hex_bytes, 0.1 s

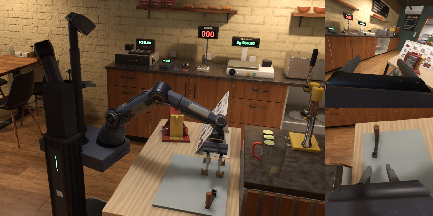R 258 782 1257, -14 81 -57, -97 -1 22, 43. L -454 619 2013, 89 7 45, 45 -11 -89, 110. Base. Camera 886, 1 36 93, 100 -3 0

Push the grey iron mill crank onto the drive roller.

84A79C8C77A38488829C0800800800800800800000800800800
